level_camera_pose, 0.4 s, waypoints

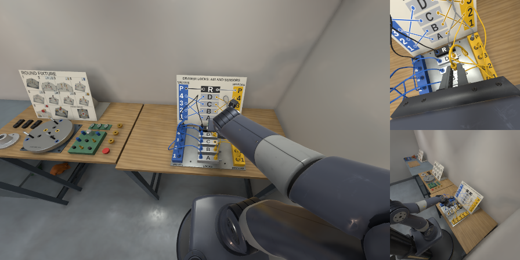R 113 461 381, 9 81 57, 99 -1 -14, 13. Base. Camera 662, 0 78 63, 100 0 0
R528615345509581557599499486013 B500500500

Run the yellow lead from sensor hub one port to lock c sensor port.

R523624350511573567599499485000
